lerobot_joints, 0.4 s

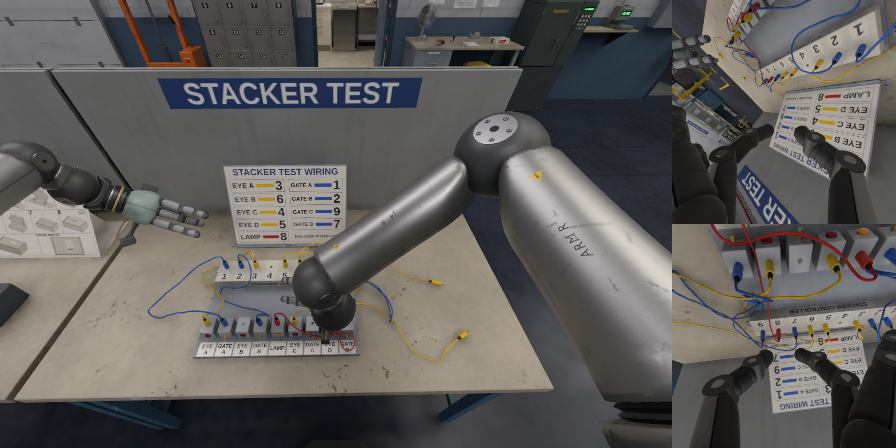R joints 101 -2 -122 117 -70 -40 118, 486 26 207, 61 8 -79, -5 100 6, 24, tips 0 -22 145, 23 103 129, 0 20 147, -23 102 129. L joints 78 64 -78 69 -69 40 -22, 615 365 314, 22 -72 -65, 61 62 -49, 23, tips 0 21 145, 23 -102 129, 0 -19 147, -23 -99 133. Torso joints 921. Base. Head 0 45. Camera 137 3 790, 70 0 -71, 0 -100 0
{"right_j1.pos": 100.6, "right_j2.pos": -2.0, "right_j3.pos": -121.7, "right_j4.pos": 116.6, "right_j5.pos": -70.3, "right_j6.pos": -40.1, "right_j7.pos": 118.2, "right_grip.pos": 19, "right_thumb_x.pos": 0.0, "right_thumb_y.pos": -21.5, "right_thumb_z.pos": 145.1, "right_index_x.pos": 23.0, "right_index_y.pos": 102.9, "right_index_z.pos": 129.0, "right_middle_x.pos": 0.0, "right_middle_y.pos": 19.9, "right_middle_z.pos": 146.6, "right_ring_x.pos": -23.0, "right_ring_y.pos": 102.2, "right_ring_z.pos": 129.0, "left_j1.pos": 78.4, "left_j2.pos": 63.5, "left_j3.pos": -77.6, "left_j4.pos": 68.8, "left_j5.pos": -68.8, "left_j6.pos": 39.6, "left_j7.pos": -21.7, "left_grip.pos": 18, "left_thumb_x.pos": 0.0, "left_thumb_y.pos": 21.1, "left_thumb_z.pos": 144.8, "left_index_x.pos": 23.0, "left_index_y.pos": -102.4, "left_index_z.pos": 129.1, "left_middle_x.pos": 0.0, "left_middle_y.pos": -19.4, "left_middle_z.pos": 146.6, "left_ring_x.pos": -23.0, "left_ring_y.pos": -98.6, "left_ring_z.pos": 132.7, "t1.pos": 920.7, "forward.pos": 0.0, "left.pos": 0.0, "turn_left.pos": 0.0, "pan.pos": 0.0, "tilt.pos": 45.0}

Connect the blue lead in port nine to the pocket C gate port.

{"right_j1.pos": 98.8, "right_j2.pos": 4.2, "right_j3.pos": -117.3, "right_j4.pos": 113.0, "right_j5.pos": -67.6, "right_j6.pos": -33.0, "right_j7.pos": 122.5, "right_grip.pos": 18, "right_thumb_x.pos": 0.0, "right_thumb_y.pos": -22.0, "right_thumb_z.pos": 145.1, "right_index_x.pos": 23.0, "right_index_y.pos": 102.9, "right_index_z.pos": 129.2, "right_middle_x.pos": 0.0, "right_middle_y.pos": 19.0, "right_middle_z.pos": 146.8, "right_ring_x.pos": -23.0, "right_ring_y.pos": 102.5, "right_ring_z.pos": 128.6, "left_j1.pos": 78.4, "left_j2.pos": 63.6, "left_j3.pos": -77.6, "left_j4.pos": 68.9, "left_j5.pos": -68.8, "left_j6.pos": 39.6, "left_j7.pos": -21.7, "left_grip.pos": 18, "left_thumb_x.pos": 0.0, "left_thumb_y.pos": 21.0, "left_thumb_z.pos": 144.7, "left_index_x.pos": 23.0, "left_index_y.pos": -102.2, "left_index_z.pos": 129.4, "left_middle_x.pos": 0.0, "left_middle_y.pos": -19.5, "left_middle_z.pos": 146.6, "left_ring_x.pos": -23.0, "left_ring_y.pos": -102.0, "left_ring_z.pos": 129.3, "t1.pos": 920.7, "forward.pos": 0.0, "left.pos": 0.0, "turn_left.pos": 0.0, "pan.pos": 0.0, "tilt.pos": 45.1}
